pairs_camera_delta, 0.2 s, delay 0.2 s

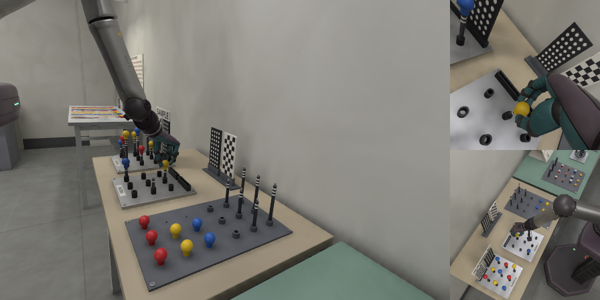R -223 46 847, -7 96 28, 61 -18 77, 20, tips 14 30 124, 24 64 125, 6 64 124, -10 43 56, -22 42 51. Base. Camera 1208, 8 -96 -27

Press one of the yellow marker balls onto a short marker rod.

position x=-1 y=-1 z=-2 rotation rx=-0.4 ry=-0.1 rz=+0.2 grip=+10 thumb thumb_x=+0 thumb_y=-7 thumb_z=+0 index index_x=-1 index_y=+7 index_z=+0 middle middle_x=+0 middle_y=+7 middle_z=+1 ring ring_x=+0 ring_y=-1 ring_z=+1 little little_x=+0 little_y=+0 little_z=+0 | base forward=+0 left=+0 turn_left=+0.0
